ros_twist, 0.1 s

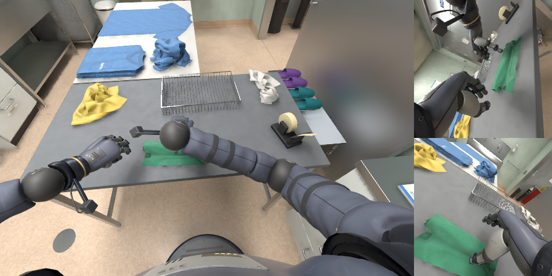R 505 63 919, 11 8 -99, 99 -12 10, 89, tips 15 -4 124, 20 99 126, 4 101 125, -12 101 122, -28 101 104. L 448 246 927, 52 -1 -86, -55 76 -34, 14, tips 15 -32 124, 21 -62 126, 4 -61 125, -12 -62 122, -27 -64 109. Base. Head -6 54. Camera 123 -7 1437, 58 -6 -81, -10 -99 0

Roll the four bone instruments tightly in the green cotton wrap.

right_twist: {linear: {x: -0.003, y: -0.002, z: -0.037}, angular: {x: 0.01, y: 0.14, z: -0.06}}
right_gripper: {position: 0.070}
right_thumb: {thumb_x: 0.001, thumb_y: 0.027, thumb_z: 0.002}
right_index: {index_x: 0.008, index_y: -0.021, index_z: 0.005}
right_middle: {middle_x: 0.000, middle_y: -0.044, middle_z: 0.000}
right_ring: {ring_x: 0.001, ring_y: -0.048, ring_z: 0.001}
right_little: {little_x: 0.000, little_y: 0.000, little_z: 0.000}
left_twist: {linear: {x: 0.000, y: 0.000, z: 0.000}, angular: {x: 0.00, y: 0.00, z: 0.00}}
left_gripper: {position: 0.015}
left_thumb: {thumb_x: 0.000, thumb_y: 0.000, thumb_z: 0.000}
left_index: {index_x: 0.000, index_y: 0.000, index_z: 0.000}
left_middle: {middle_x: 0.000, middle_y: 0.000, middle_z: 0.000}
left_ring: {ring_x: 0.000, ring_y: 0.000, ring_z: 0.000}
left_little: {little_x: 0.000, little_y: 0.000, little_z: 0.000}
cmd_vel: {linear: {x: 0.000, y: 0.000}, angular: {z: 0.00}}
head: {pan: 0.00, tilt: 0.00}
